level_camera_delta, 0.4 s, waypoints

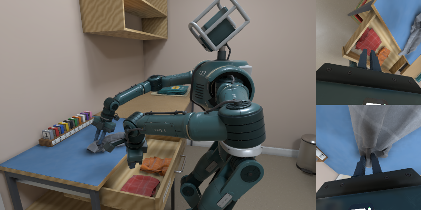R -325 453 933, -38 91 -13, 89 33 -30, 18. L -104 401 632, -16 90 40, -19 -43 88, 10. Base. Camera 1303, -1 27 96, 100 2 0

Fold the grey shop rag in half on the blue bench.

R501499500500500500509 L500500500 B500500500
